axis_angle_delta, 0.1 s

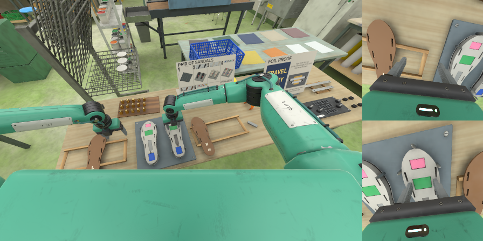R 510 51 848, -1 0 -100, 25 -97 -1, 56. L 424 359 901, 0 0 -100, 23 -97 0, 86. Base. Head 0 57. Camera 126 2 1506, 55 0 -84, 0 -100 0

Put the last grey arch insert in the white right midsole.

right position: 0.1 -0.3 2.0; rotation: 0.56 -0.81 -0.17 0.1
left position: 0.0 0.0 0.0
base: 0.0 0.0 0.0
